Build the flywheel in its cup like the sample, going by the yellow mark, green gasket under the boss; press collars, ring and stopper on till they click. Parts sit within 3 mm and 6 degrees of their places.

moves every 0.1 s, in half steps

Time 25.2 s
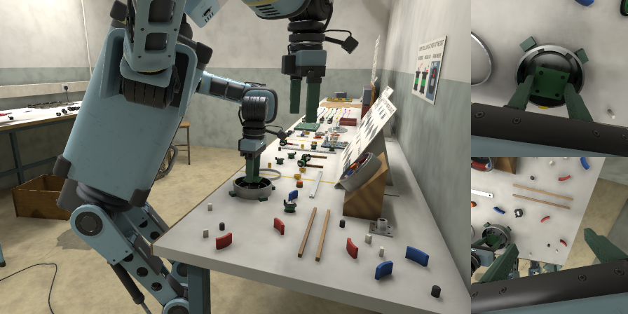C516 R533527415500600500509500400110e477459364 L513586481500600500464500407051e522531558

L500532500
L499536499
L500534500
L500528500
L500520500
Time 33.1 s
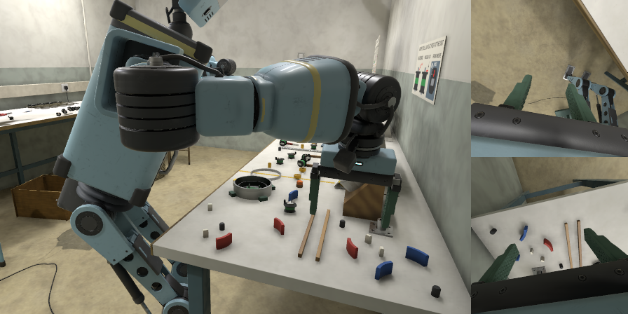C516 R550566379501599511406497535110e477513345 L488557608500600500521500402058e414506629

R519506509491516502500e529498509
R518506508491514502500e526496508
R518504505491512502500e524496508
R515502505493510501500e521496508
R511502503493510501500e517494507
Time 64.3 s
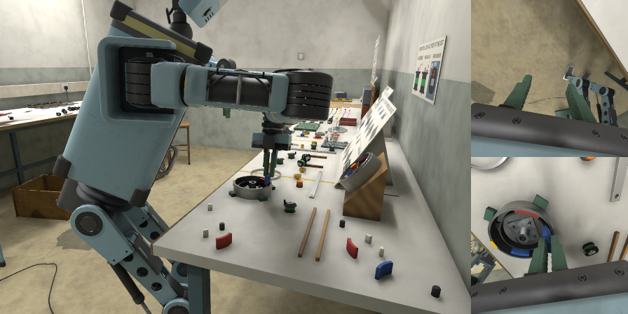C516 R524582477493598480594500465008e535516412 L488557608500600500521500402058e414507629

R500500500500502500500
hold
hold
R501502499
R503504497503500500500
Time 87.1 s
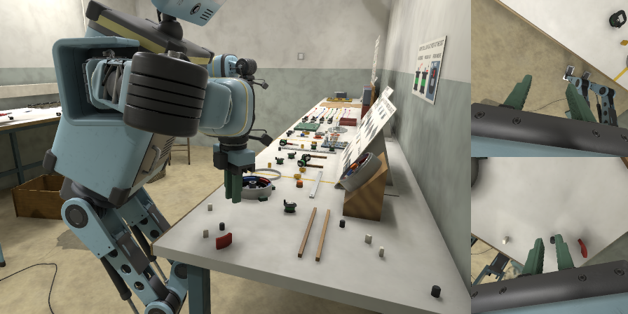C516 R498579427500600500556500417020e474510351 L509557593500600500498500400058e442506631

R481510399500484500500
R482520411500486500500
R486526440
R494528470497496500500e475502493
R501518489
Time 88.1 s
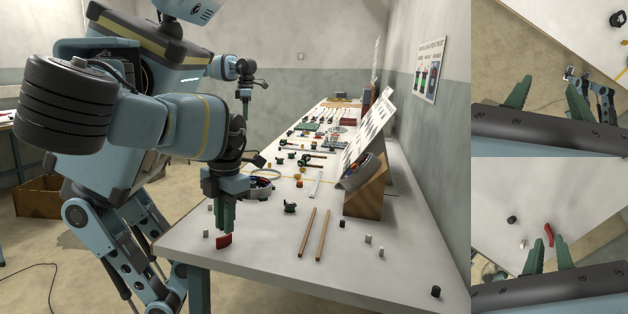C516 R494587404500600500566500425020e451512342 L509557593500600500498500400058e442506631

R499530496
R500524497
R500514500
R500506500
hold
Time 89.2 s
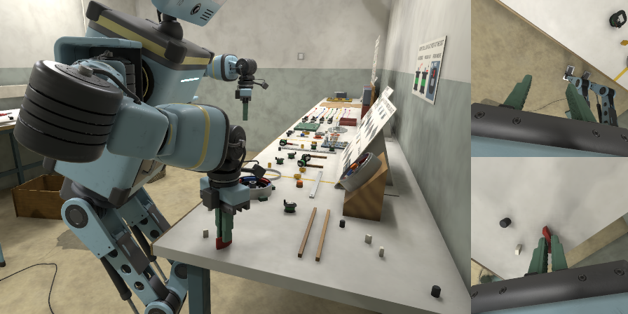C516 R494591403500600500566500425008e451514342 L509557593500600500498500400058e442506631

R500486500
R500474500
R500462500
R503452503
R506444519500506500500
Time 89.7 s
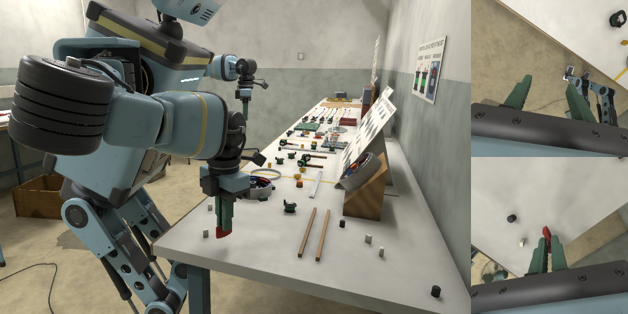C516 R494583403501600500566500425008e450512342 L509557593500600500498500400058e442506631

R512444537500510500500
R522458563500514503500e582478525
R528476585500520503500e611478540
R532490595500522500500e620484556
R529498595500524500500e612492561
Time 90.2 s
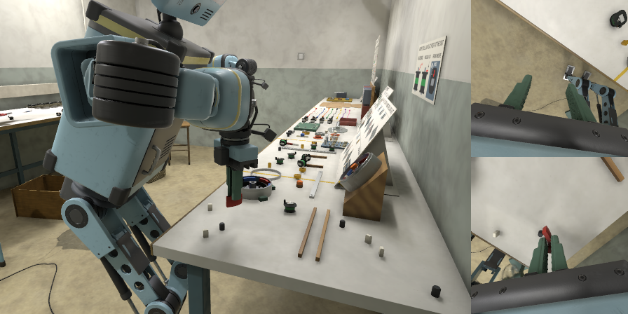C516 R500574422500600499554500416008e472507350 L510557593500600500498500400058e442506631

R529498595501526499500
R531500594500526500500
R532500595500526500500
R531502596501526499500
R531502596501524499500e566500585
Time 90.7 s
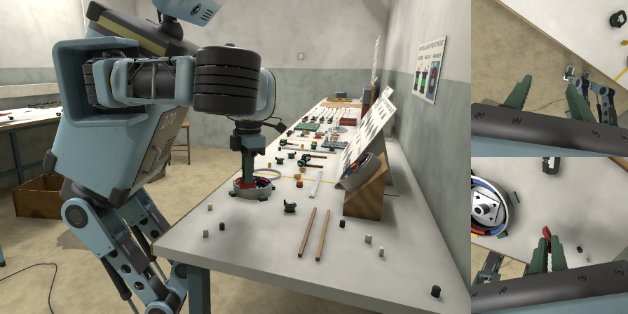C516 R508574448500600500532500405008e498507372 L510557593500600500498500400058e442507631

R531506594500522500500e559500589
R530518586500518500500e548512583
R525532572501514499500e535524571
R515534543501510499500
R505530514
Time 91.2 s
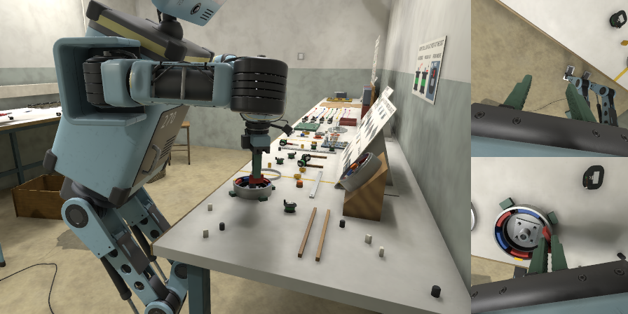C516 R514579469499600500516500401008e510511393 L510557593500600500498500400058e442506631

R501518501
hold
R500500500
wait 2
R500502500
R500504500499500499500
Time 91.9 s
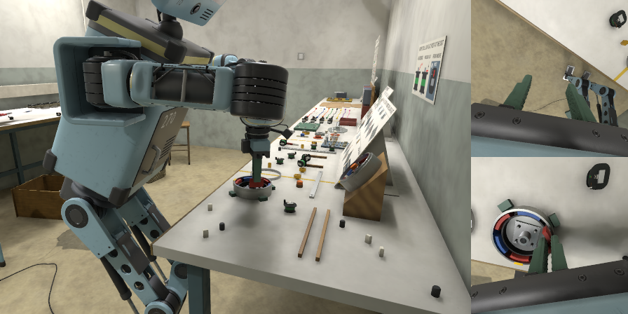C516 R514582469500600500516500401008e510513393 L509557593500600500498500400058e442506631

R500510500
R499514499
R499518499
R499520499
R501518499
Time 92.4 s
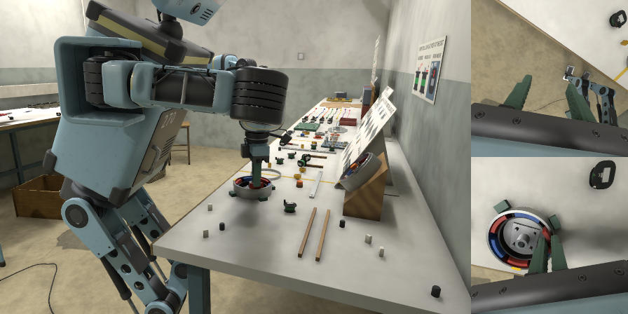C516 R514586469500600500516500401008e510515393 L509557593500600500498500400058e442506631

R501512499
hold
R499502499
hold
hold
R501500499500500500515
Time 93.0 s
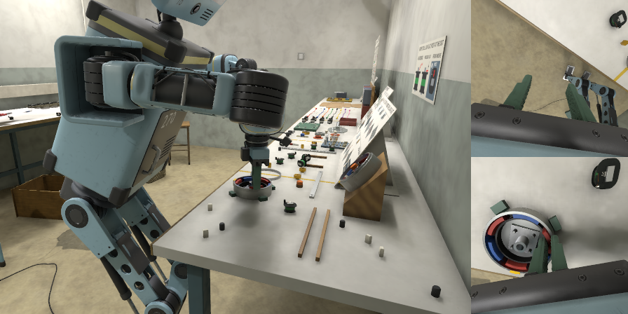C516 R514587469500600500516500401008e510516394 L509557593500600500498500400058e442506631

R501500499500500500512
hold
hold
R500498500
R500486500
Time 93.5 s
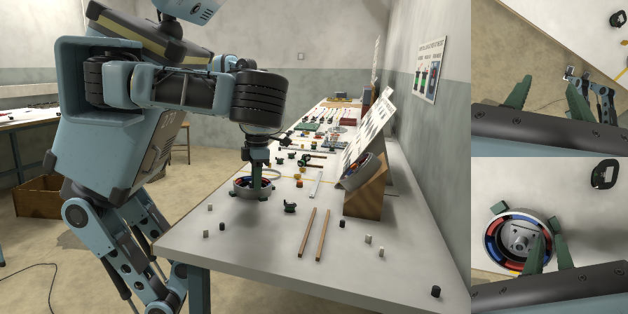C516 R514587469500600500516500401020e510516393 L509557593500600500498500400058e442506631

R496472496
R483460475500500506500
R467458449498500513500e480472451
R457472426496500517500e468476432
R449488414496500520500
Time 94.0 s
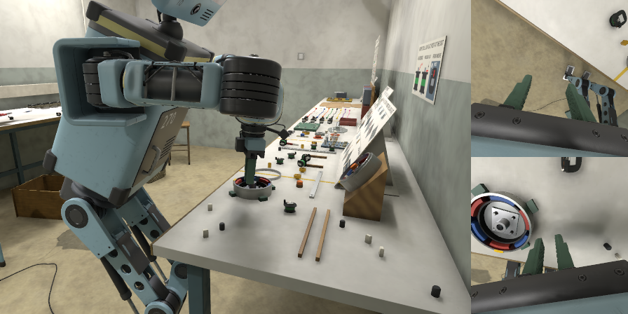C516 R508579459493600498516500401020e505510383 L509557593500600500498500400058e442506631

R445496409497500524500
R444498408496500525500
R444498408496500525500
R442500409496500522500
R445506412496500520500e431498436
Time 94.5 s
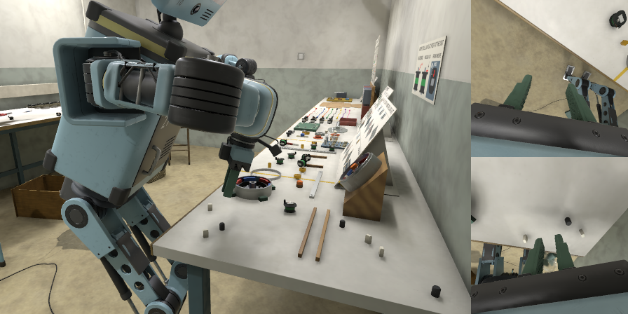C516 R492578431471595495516500401020e489511362 L509557593500600500498500400058e442506631

R452512420498500518500
R469518445498500513500
R484522471498500507500
R493514490
hold
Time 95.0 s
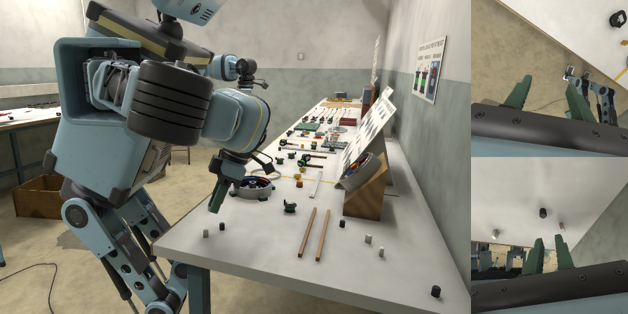C516 R486582421463593494516500401020e478513354 L509557593500600500498500400058e442506631

R500500500
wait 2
R496504493500496500500
R488508481500492500500
R480514466500484500500
R477522459499478499500
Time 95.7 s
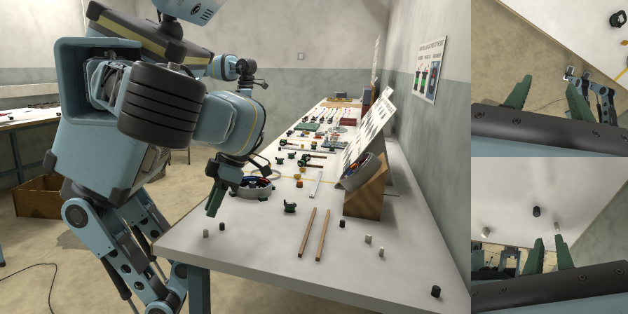C516 R484584417463593492523500403020e475514352 L509557593500600500498500400058e442506631

R483534472499484499500
R493538490
R500532497499498501500
R500520500
R500508500
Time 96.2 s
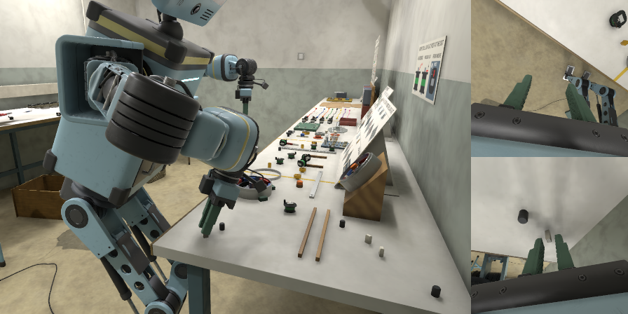C516 R481592413464593488530499405020e473518351 L510557593500600500498500400058e442506631

R500502500
hold
hold
R500500500500500500480
hold
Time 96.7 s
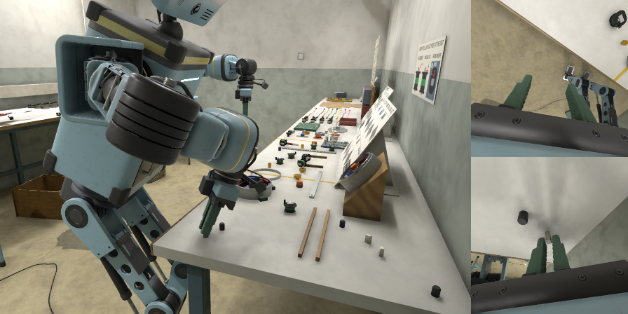C516 R481592413464593488530499405007e473518351 L509557593500600500498500400058e442506631

hold
hold
R500492500
R500480500e500486500
R501466501e499476496
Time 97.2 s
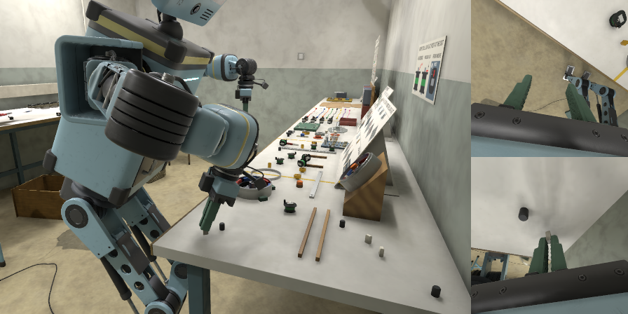C516 R481590413464593488530499405007e473516351 L509557593500600500498500400058e442506631

R501456501
R505448512500504500500
R515440532500512500500
R525450558501520501500
R537470580501526501500
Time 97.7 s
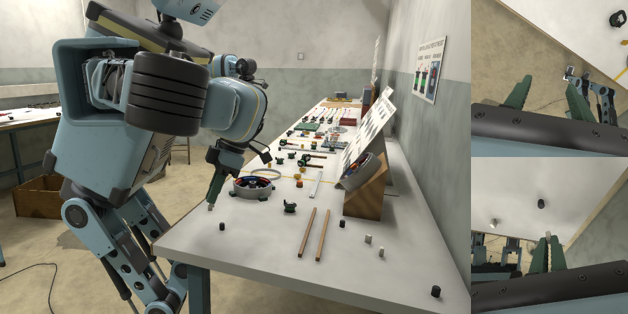C516 R485576422463593492519499402007e478510353 L509557593500600500498500400058e442506631

R542488591500530500500e575494556
R543498596500534500500e572496562
R545500597501536499500
R543502596501534499500
R545502597501534499500
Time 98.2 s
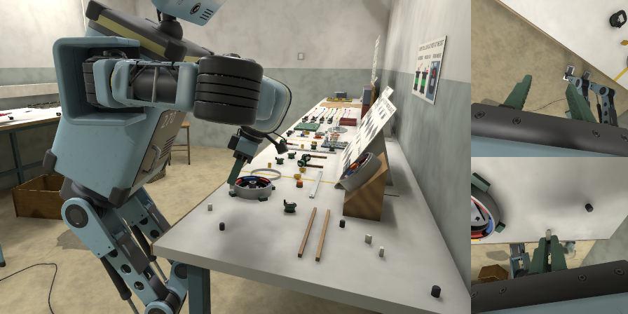C516 R497575448463593504488499401007e497510370 L509557593500600500498500400058e442506631

R546502599501534499500e549504566
R543512593501530499500e545506570
R541526584501526499500
R531536561501520499500
R517536531
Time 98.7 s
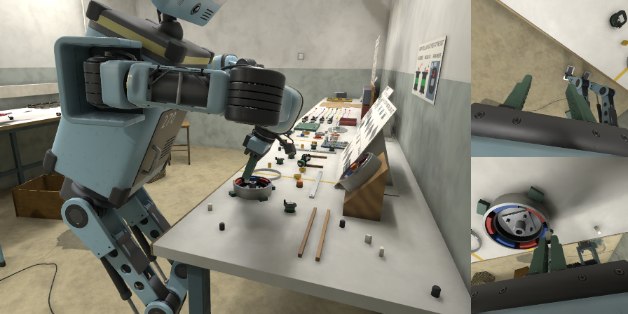C516 R507580470464593513465500406007e508514388 L509557593500600500498500400058e442506631

R505528509500504497500
R500514500
R499504499500500500500
hold
hold
hold
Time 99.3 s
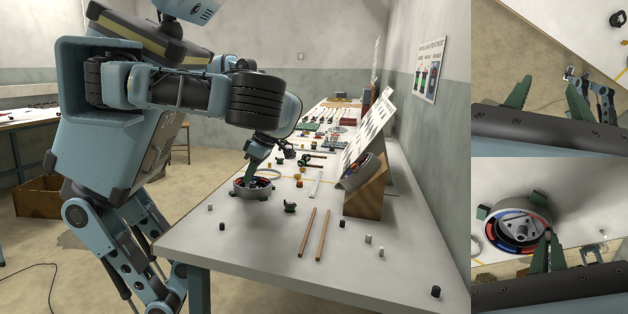C516 R507583470465593513465500407007e508516389 L509557593500600500498500400058e442506631

R499504499
R499510499
R500514500
R500516500
R500514500
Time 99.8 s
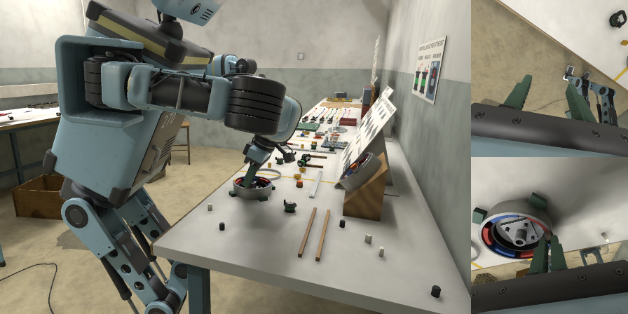C516 R507585470465593513465500406007e508518389 L509557593500600500498500400058e442506631

hold
R500502500
hold
hold
R500500500500500500514
hold
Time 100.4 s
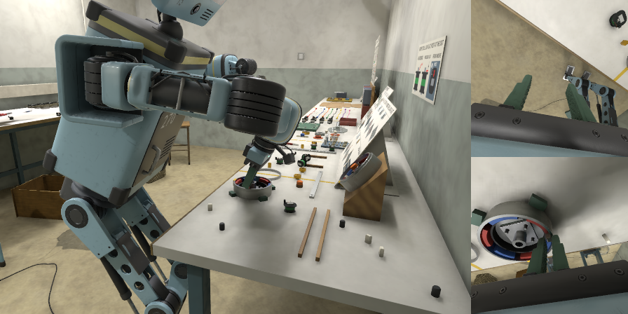C516 R507586470465593513465500406018e508519389 L509557593500600500498500400058e442506631

hold
hold
R501492499
R501478499
R512468486499492499500
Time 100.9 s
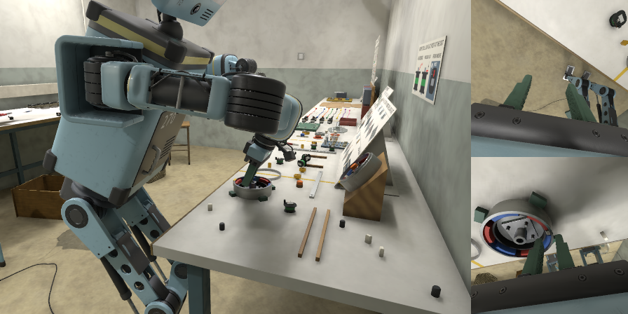C516 R507583470465593513465500406021e508517389 L509557593500600500498500400058e442506631

R532462463499480496500
R551468443497468494500
R562484431498460491500e492474483
R565496425498456489500
R565500425498454489500
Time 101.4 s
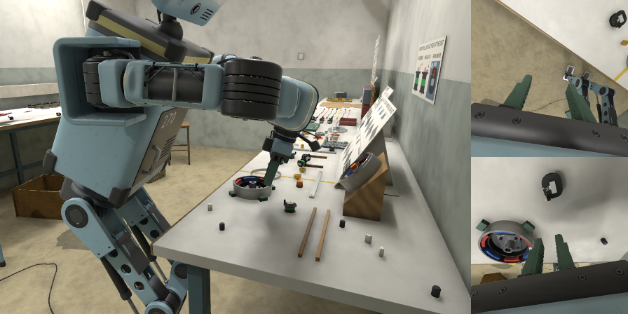C516 R522578453471596501499500400021e506511384 L509557593500600500498500400058e442506631

R565500428499450490500
R564500431501448489500
R564500431502448487500
R563500432504448486500e488488481
R563500432505448488500
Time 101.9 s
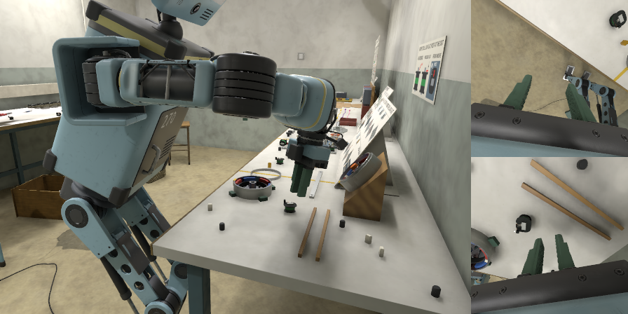C516 R540578434484598492546500411021e503509379 L509557593500600500498500400058e442506631

R563500432506448489500
R563502435506448489500
R563500435506448489500
R564500434508450490500
R566502433509452492500e492502488
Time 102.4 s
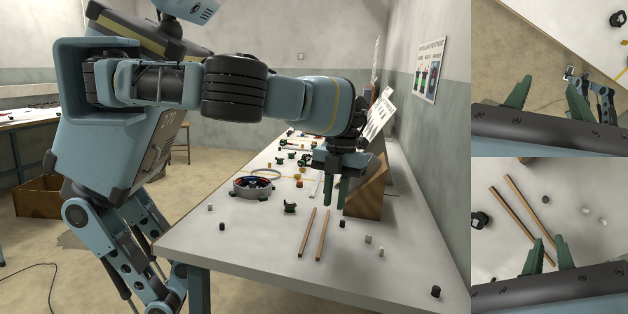C516 R558578416496600495581500442021e499510373 L509557593500600500498500400058e442506631

R564506431507456493500
R563510432506460495500
R549516447506468497500
R530522470503480497500
R513520488
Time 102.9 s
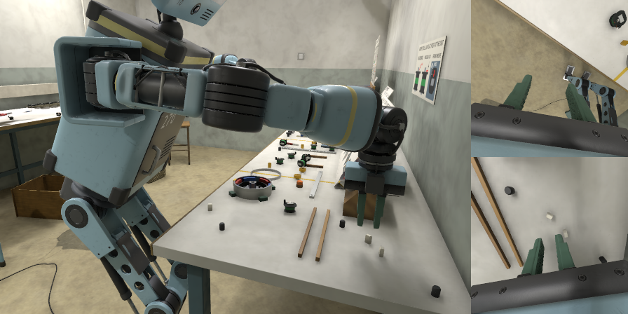C516 R570582403500600500594500467021e499513374 L510557593500600500498500400058e442506631

R504510496501498499500
hold
hold
hold
R510504491497500500500
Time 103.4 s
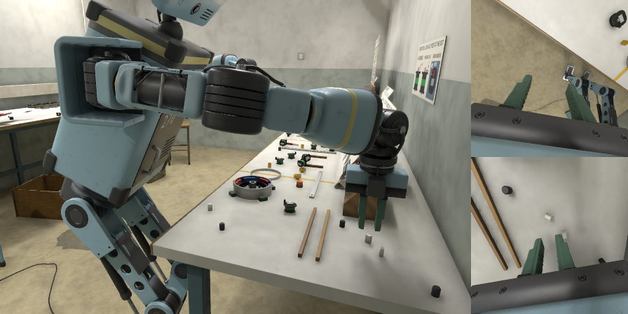C516 R571583402501600500595500467021e499514374 L509557593500600500498500400058e442506631

R521512478
R525530474499498501500
R524542476
R513540488
R504526496
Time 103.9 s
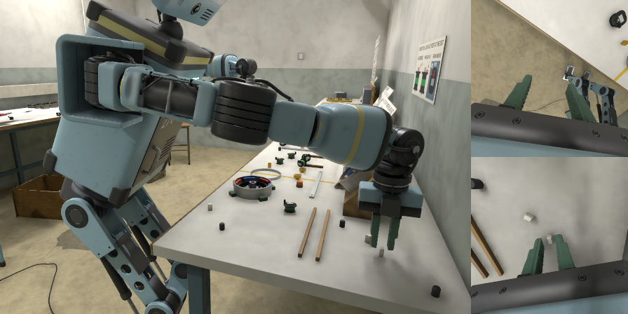C516 R576592397500600499595500468021e503519380 L510557593500600500498500400058e442506631

R500514500
hold
hold
hold
R499500499500500500480
hold
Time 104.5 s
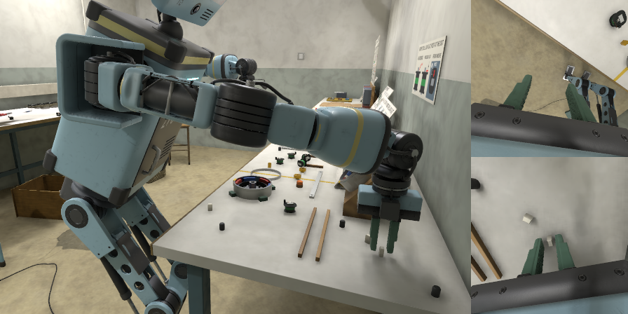C516 R576593397500600499595500468021e502520380 L509557593500600500498500400058e442506631

hold
hold
R500498500
R501486499
R501472499e499478496
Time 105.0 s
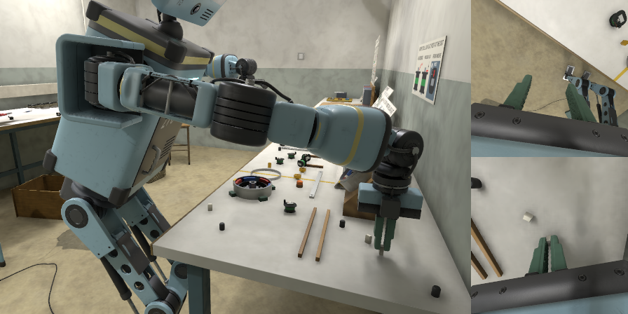C516 R576591397500600499595500468007e502520380 L509557593500600500498500400058e442506631

R501460501
R497452506500498500500
R489444521500490500500
R477442537501482501500
R463458560501476501500
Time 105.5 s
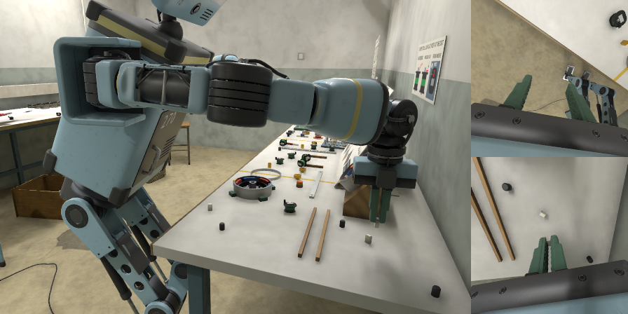C516 R572577403500600499597500477007e501512376 L509557593500600500498500400058e442506631

R453478580501470501500e492480488
R449492587501466501500
R447498588501464501500
R447502588501462501500
R449502587501460501500
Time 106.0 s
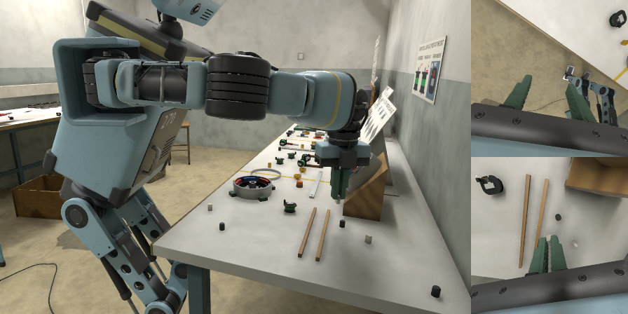C516 R558575426500600500599500511007e500510375 L509557593500600500498500400058e442506631

R449502587500458500500e512494519
R448500585500458500500e516492523
R449500584501456501500e520496531
R449502584500456503500e520500531
R450498585501458501500e522498539
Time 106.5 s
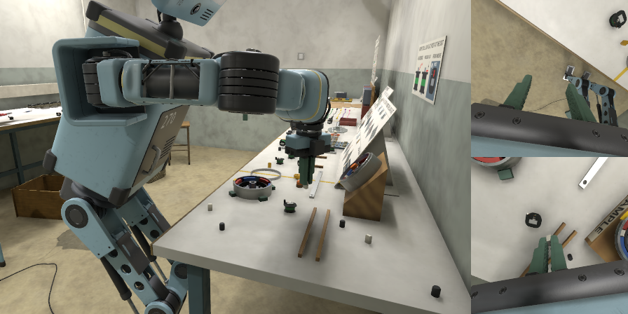C516 R545575447501600499589500546007e504508382 L509557593500600500498500400058e442506631

R449502584501458501500
R450498585500458500500
R448502585500458500500
R449500587500460500500
R449500587501462501500e522498563
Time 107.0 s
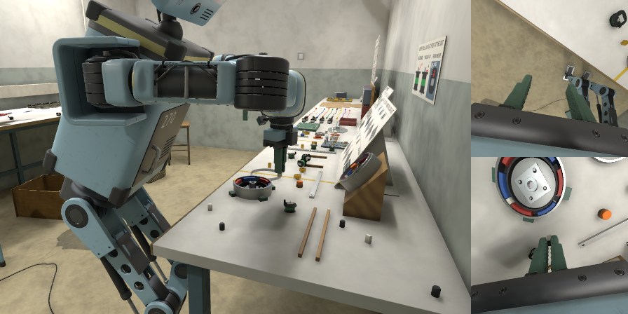C516 R529575473500600500561500579007e511509396 L509557593500600500498500400058e442506631

R449500587501464501500e521496570
R449504584500466500500
R452518578500470500500
R457530569500476500500
R474534543501484501500
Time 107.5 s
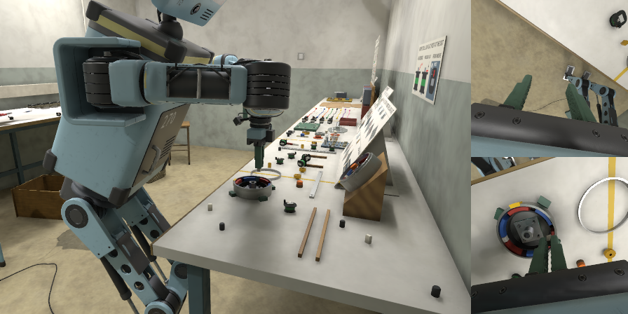C516 R516580493500600500536500593007e515511416 L509557593500600500498500400058e442506631

R491530517
R499520501501498499500
R500506500
hold
hold
R500502500
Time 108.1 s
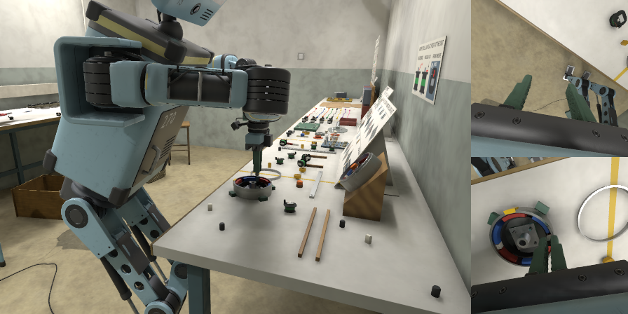C516 R516583494500600500535500594007e515514418 L509557593500600500498500400058e442506631

R500506500499502501500
R500512500
R500516500
R500518500
R500516500
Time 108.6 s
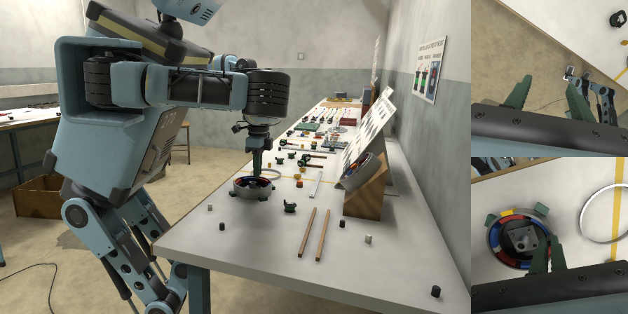C516 R516586494500600500536500593007e515516418 L509557593500600500498500400058e442506631

hold
hold
R500500500
hold
R500500500500500500515
R500500500500500500514
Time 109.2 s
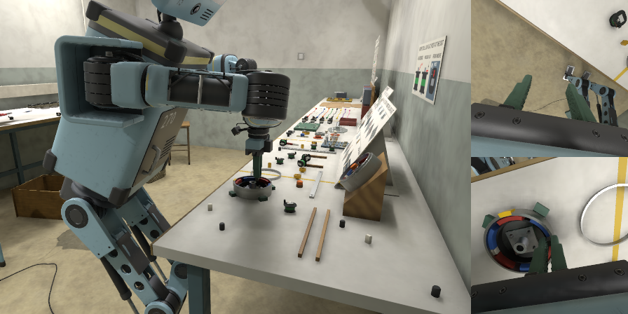C516 R516587494500600500536500593013e515517418 L509557593500600500498500400058e442506631

hold
hold
R500498500
R501486499
R505470493e502476496
R520462471
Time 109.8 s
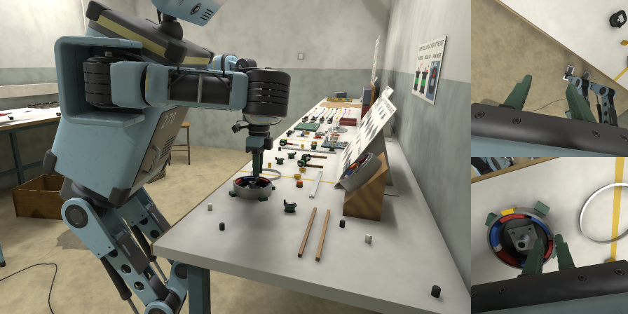C516 R516585494500600500536500593021e515515418 L509557593500600500498500400058e442506631

R537462445
R552476423
R558490412
R561498410
R560500411
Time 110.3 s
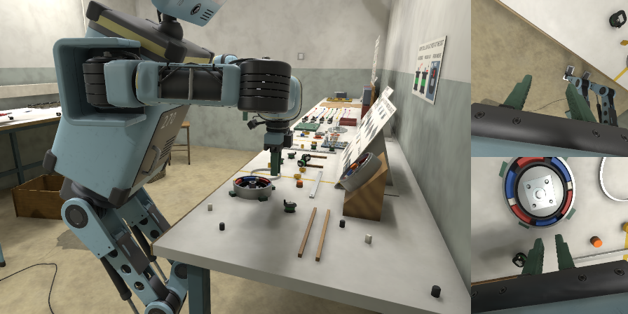C516 R530579474500600500536500593021e512511399 L509557593500600500498500400058e442506631

R557500411e478492439
R560500408e477492445
R560500411e478496452
R560502411
R561498410
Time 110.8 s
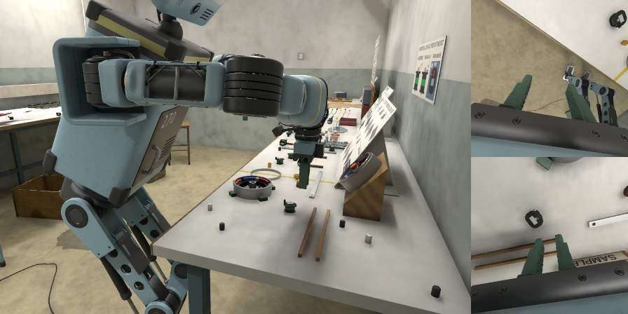C516 R547579449500600500535500593021e506510385 L509557593500600500498500400058e442506631

R560500408
R558500409
R560500411
R558506415e495500491
R552512421
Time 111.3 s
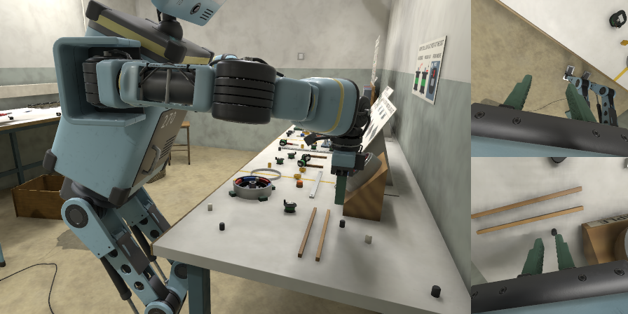C516 R563579425499600500535500593021e503511379 L509557593500600500498500400058e442506631

R537518445
R520522471
R508514490
R501504499
hold
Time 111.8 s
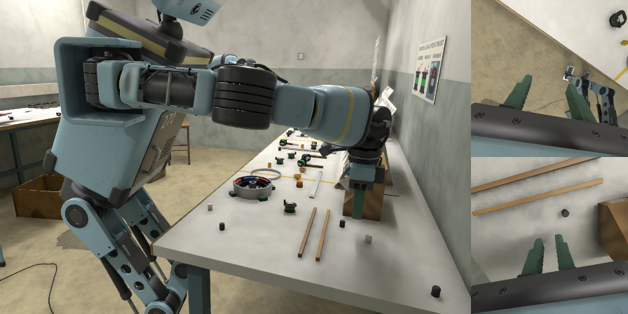C516 R569583417500600500535500593021e503514379 L509557593500600500498500400058e442506631

hold
R503502494500510500500
R508504488500522500500
R514506482499540499500
R517506480499556499500
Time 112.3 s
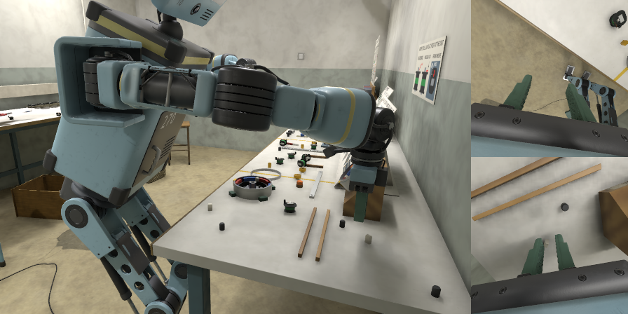C516 R570584415500600500551500586021e503514380 L509557593500600500498500400058e442506631

R517508477500564500500e504502507
R514512477500564500500e504502507
R511522482499550499500
R508534490499534499500
R504534496500518500500
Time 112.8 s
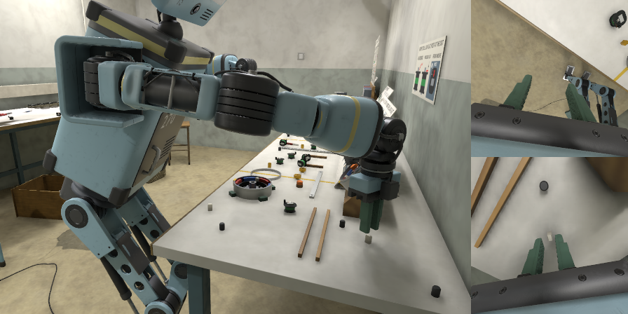C516 R574589410500600499586501551021e504517382 L509557593500600500498500400058e442506631

R501526499
R500514500
hold
hold
hold
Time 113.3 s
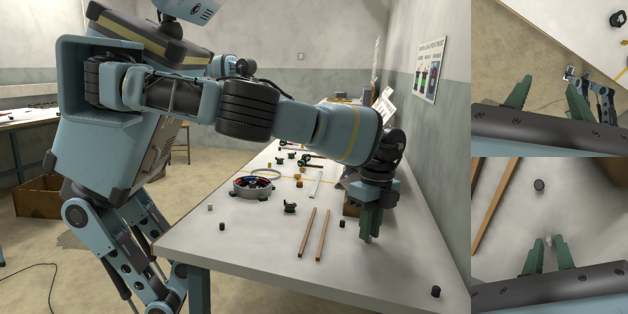C516 R574593410499600500587501549021e504519383 L509557593500600500498500400058e442506631

R500500500500500500479
hold
hold
hold
R500492500
